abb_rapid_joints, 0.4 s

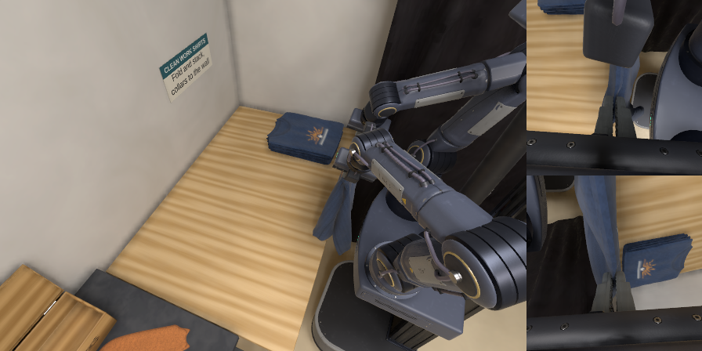R joints -130 27 -100 121 -16 73 -63, 283 -154 363, 20 -35 -91, 98 10 18, 5. L joints -43 -7 3 126 -6 51 -39, 266 20 364, 20 -40 -89, -98 -10 -17, 3. Torso joints 580. Base. Camera 195 613 980, 35 -58 -74, -88 -48 -5
T_ROB_R: MoveAbsJ [-129.7,26.8,-99.8,120.9,-16.2,72.6,-63.2], vmax, fine, tool0;
T_ROB_R: g_MoveTo 4.9;
T_ROB_L: MoveAbsJ [-42.6,-7.4,3.0,125.8,-6.3,50.7,-39.3], vmax, fine, tool0;
T_ROB_L: g_MoveTo 3.3;
Set_torso [580.0];
Set_base [0.0,0.0,0.0];

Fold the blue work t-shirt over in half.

T_ROB_R: MoveAbsJ [-129.1,26.7,-99.4,121.0,-16.3,72.3,-63.2], vmax, fine, tool0;
T_ROB_R: g_MoveTo 0.7;
T_ROB_L: MoveAbsJ [-42.4,-7.2,2.7,125.9,-6.2,50.5,-39.8], vmax, fine, tool0;
T_ROB_L: g_MoveTo 0.0;
Set_base [-0.1,-0.1,0.0];
